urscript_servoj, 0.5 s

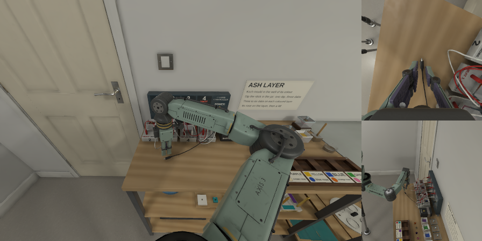R joints 50 100 -79 116 105 -94 -42, 643 81 874, -1 3 -100, 94 35 0, 18. Torso joints 593. Base. Camera 243 2 1338, 81 1 -59, 2 -100 0
servoj([0.8650, 1.7431, -1.3855, 2.0278, 1.8334, -1.6332, -0.7330])
rq_move(218)
set_torso([0.593])
set_base([0.000, 0.000, 0.0000])

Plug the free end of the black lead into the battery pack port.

servoj([0.9012, 1.6791, -1.4450, 2.0332, 1.7521, -1.6120, -0.8306])
set_base([0.000, 0.000, -0.0002])
